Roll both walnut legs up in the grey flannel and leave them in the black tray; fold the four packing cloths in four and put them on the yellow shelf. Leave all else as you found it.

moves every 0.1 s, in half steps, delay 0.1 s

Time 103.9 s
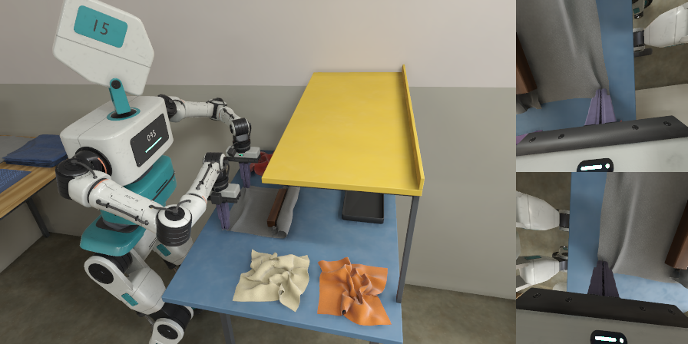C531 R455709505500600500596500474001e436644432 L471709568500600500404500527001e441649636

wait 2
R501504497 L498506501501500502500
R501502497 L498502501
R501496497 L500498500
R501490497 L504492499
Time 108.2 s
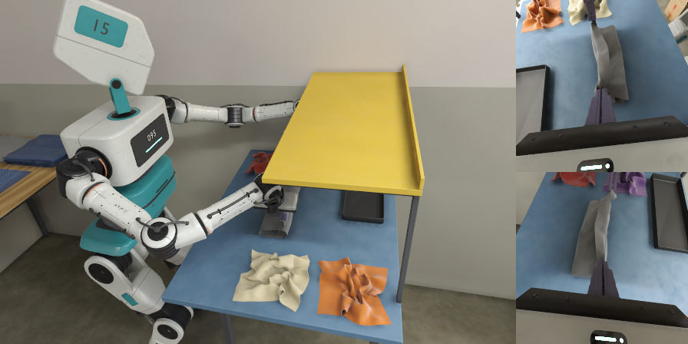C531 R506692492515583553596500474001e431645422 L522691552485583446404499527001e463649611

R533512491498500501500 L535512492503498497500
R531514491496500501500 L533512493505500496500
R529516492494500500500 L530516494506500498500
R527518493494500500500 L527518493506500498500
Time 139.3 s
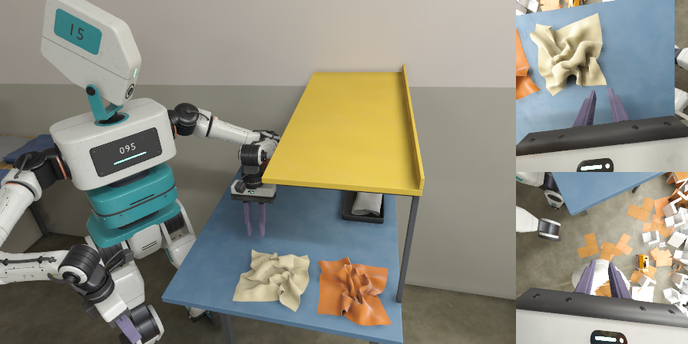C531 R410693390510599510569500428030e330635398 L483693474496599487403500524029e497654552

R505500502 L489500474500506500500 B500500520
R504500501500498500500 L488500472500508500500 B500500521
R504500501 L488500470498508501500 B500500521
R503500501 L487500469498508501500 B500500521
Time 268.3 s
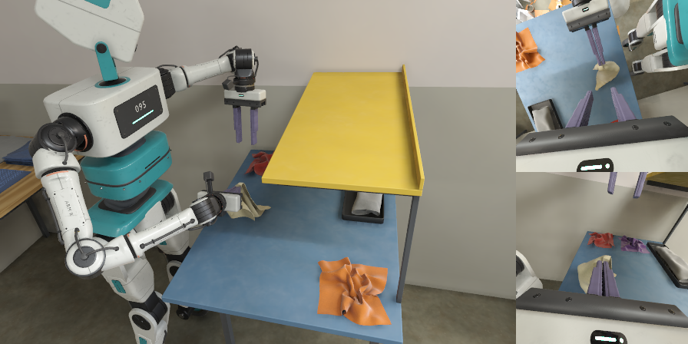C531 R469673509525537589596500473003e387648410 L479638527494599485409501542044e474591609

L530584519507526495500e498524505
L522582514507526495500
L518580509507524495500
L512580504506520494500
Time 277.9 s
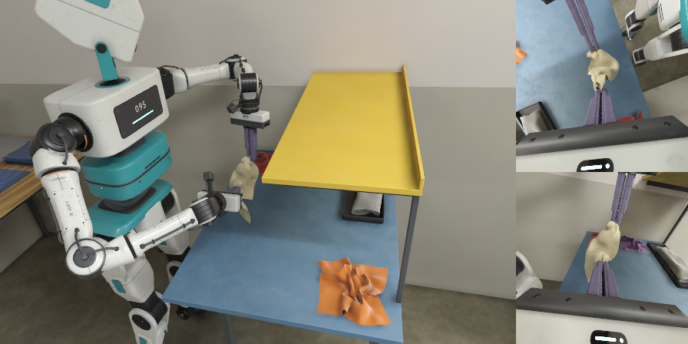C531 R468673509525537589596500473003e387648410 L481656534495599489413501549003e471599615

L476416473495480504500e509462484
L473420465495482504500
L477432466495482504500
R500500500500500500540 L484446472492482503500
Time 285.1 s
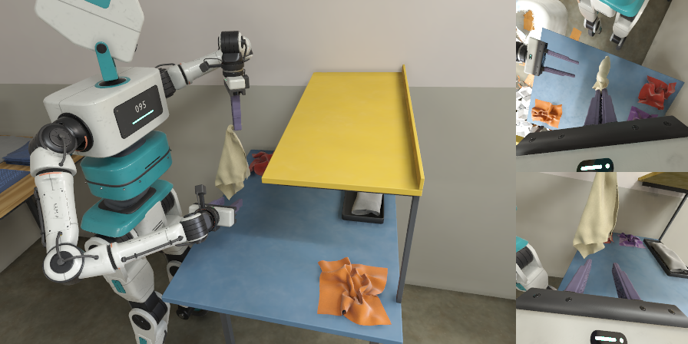C531 R465673493525537589596500473051e378646404 L474624524496600497480503598003e476578599

R501502504 L503502501503530497500
R502502506 L502502499503528497500e499490496
L500502500501524496500e494478500
R501500502 L500500500501518497500
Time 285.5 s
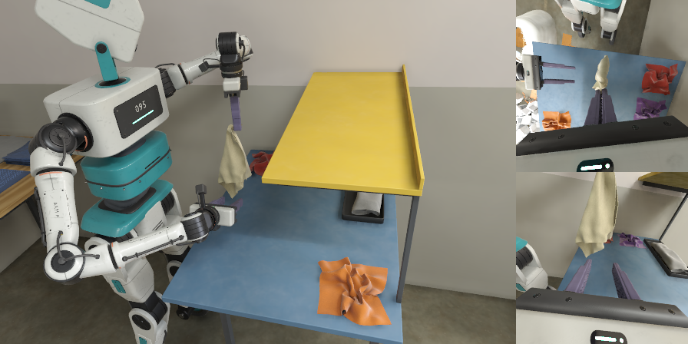C531 R465673494525537589596500473051e379646404 L474624525498600499500501600003e476577597

R501500502 L501500502501512497500
L500500500500506500500
L500500500
hold
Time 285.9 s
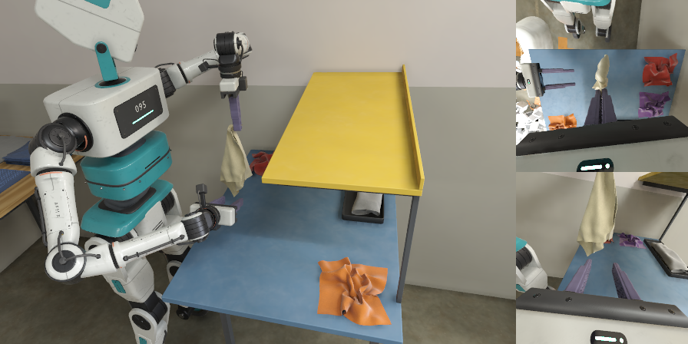C531 R465673495525537589596500473051e380646404 L474624525500600500512500599003e476575597

hold
hold
hold
hold
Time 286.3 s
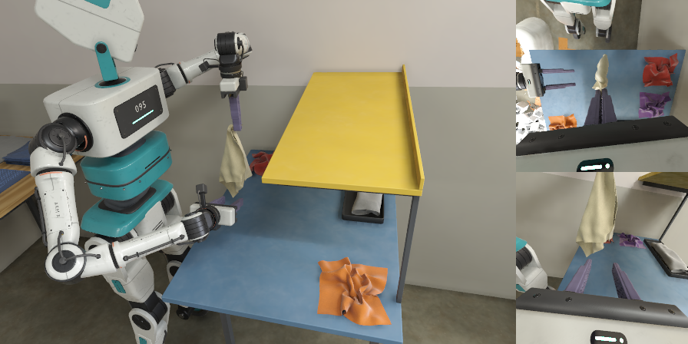C531 R465673495525537589596500473051e380646404 L474624525500600500512500599003e476576597

hold
hold
hold
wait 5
R506496511502500499478
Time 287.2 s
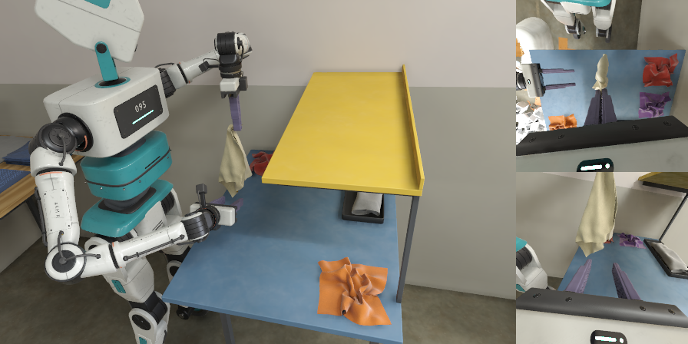C531 R465673495525537589596500473051e380646404 L474624525500600500512500599003e476576597

R512492521506500498500
R516488533511500496500
R520486540516500497500
R525484546516500497500
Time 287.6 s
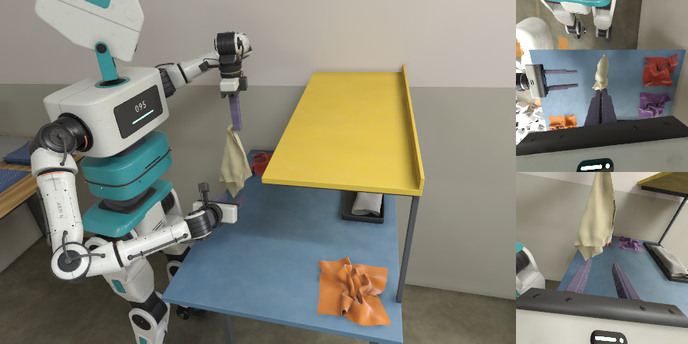C531 R468671499525533591596500473051e382648407 L474624525500600500512500599003e476576597

R526484550516500497500
R523484547515500495500
R521486541515500495500
R517488530511500496500
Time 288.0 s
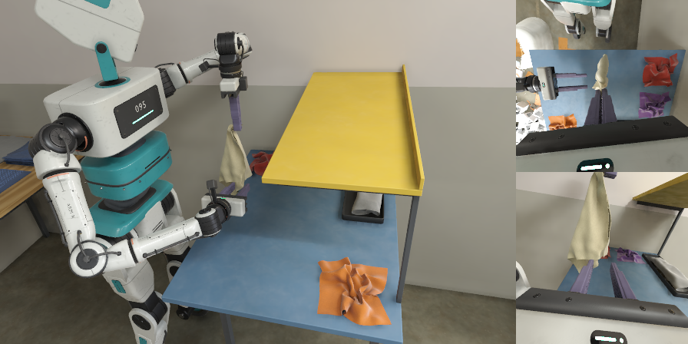C531 R473668509526521594597500474030e386654416 L474624525500600500512500599003e476576597

R512492521508500497500
hold
hold
R500500500
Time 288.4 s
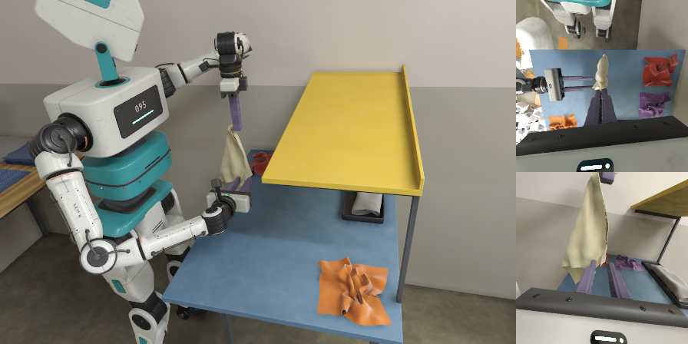C531 R475666514526514596597500474029e389656421 L474624525500600500512500599003e476576597

hold
R501500502500500500497
R501500504
R503500508
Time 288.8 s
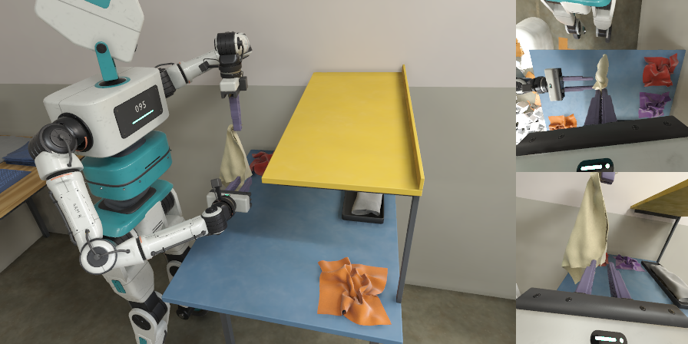C531 R475666514526514596597500474029e389656421 L474624525500600500512500599003e476576597

R504502511
R505502515
R506502517501502502500
R504502518e508498504
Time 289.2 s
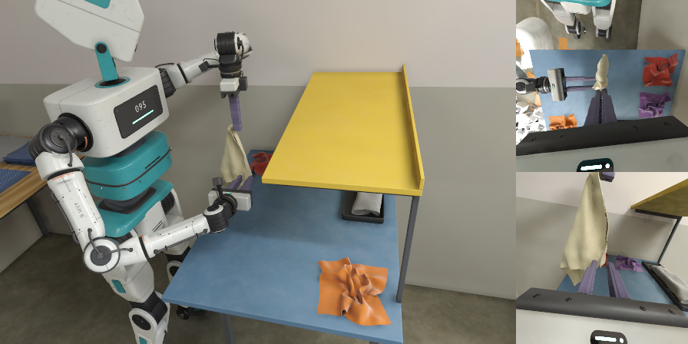C531 R476666517526514596597500474026e390657422 L474624525500600500512500599003e476576597

R504502518
R505500515
R504500511
R503500508
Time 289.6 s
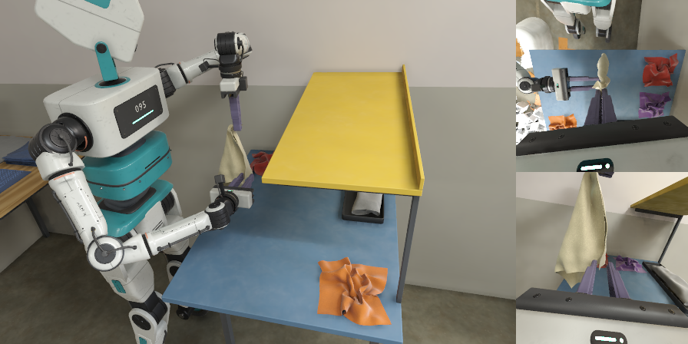C531 R477667521526514595596500473026e392657423 L474624525500600500512500599003e476576597

hold
hold
hold
hold
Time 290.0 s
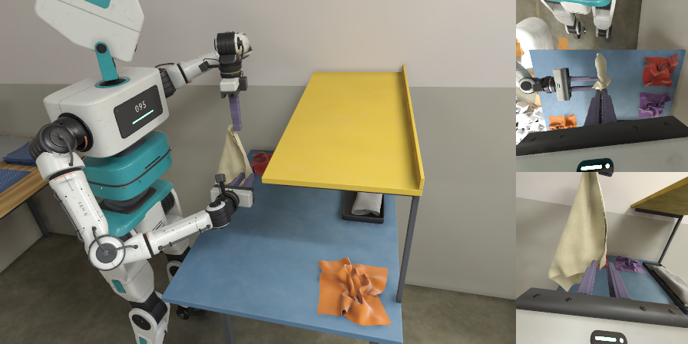C531 R478667521526514595596500473026e392657424 L474624525500600500512500599003e476576597

hold
hold
R499500503500500500495
R498500507500500500489
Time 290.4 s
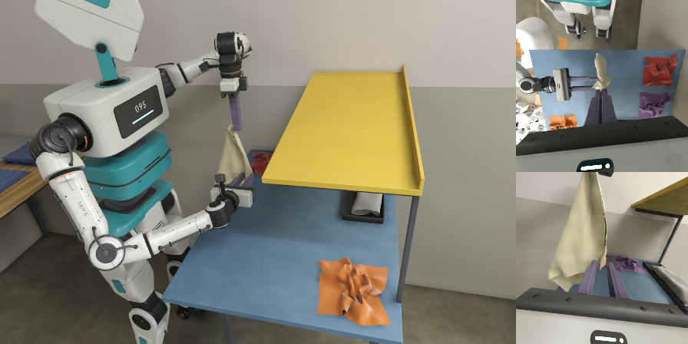C531 R478667521526514595596500473026e392657424 L474624525500600500512500599003e476576597

R494500508
R493500505500500500483
R492502503
R492502503
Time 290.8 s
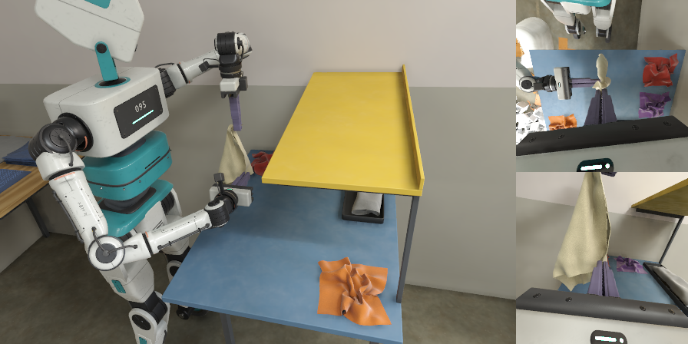C531 R477667523527514595596500473002e392657424 L474624525500600500512500599003e476576597

R494500502
hold
hold
hold
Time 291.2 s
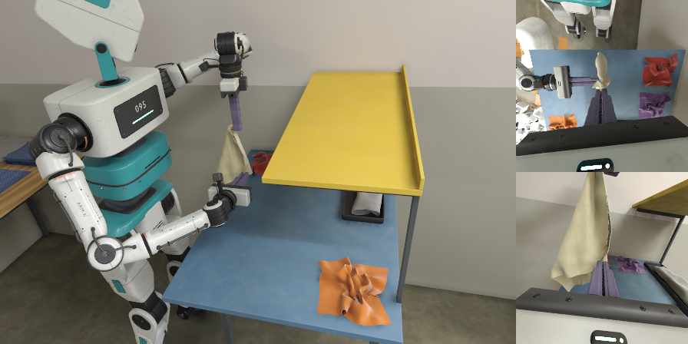C531 R476667523527514595596500473002e391657424 L474624525500600500512500599003e476576597

hold
hold
hold
hold
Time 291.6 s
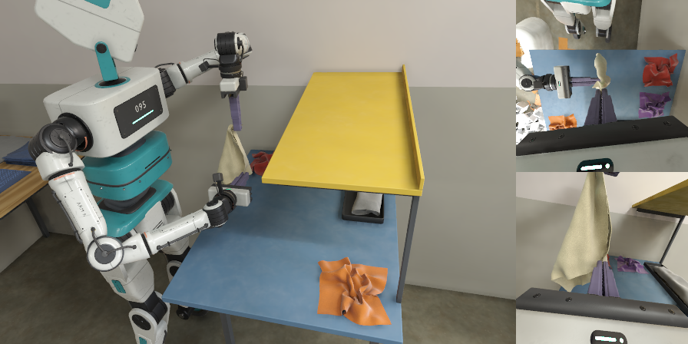C531 R476667523527514595596500473002e391657424 L474624525500600500512500599003e476576597

hold
hold
hold
hold
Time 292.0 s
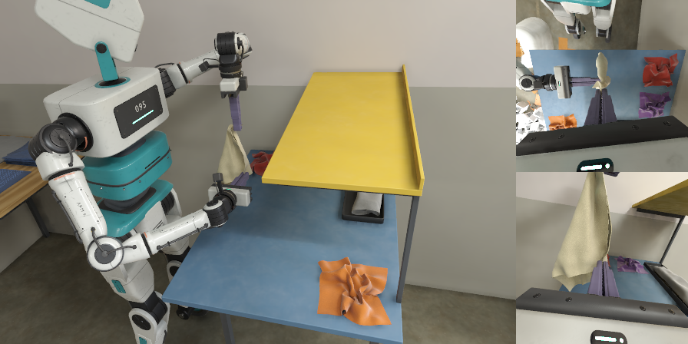C531 R476667523526514595596500473002e391657424 L474624525500600500512500599003e476576597

hold
hold
hold
R498502494496500501500 L500502500500496500500
R495502487492500503500 L501504502500490500500
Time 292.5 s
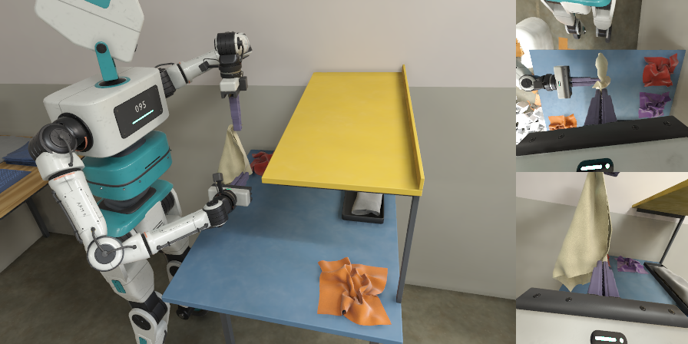C531 R476667523526514595596500473002e391657424 L474624525500600500512500599003e476576597

R493504479488500502500 L499504504501484502500
R491504475484500503500 L499506504501478502500
R492502471482500504500 L499508504499474503500
R489502470481500507500 L499508504499472504500
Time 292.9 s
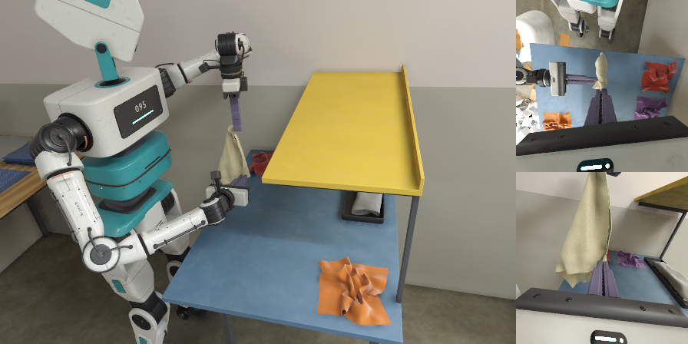C531 R474667520526521594596500473002e391654419 L474625525499600500503500600003e476576598

R489502470479498507500 L499508504499472504500e496498508
R489502470479498505500 L499508504501472504500e495494510
R490500472480500505500 L500508506501472502500
R488500472480500505500 L501508504499470503500
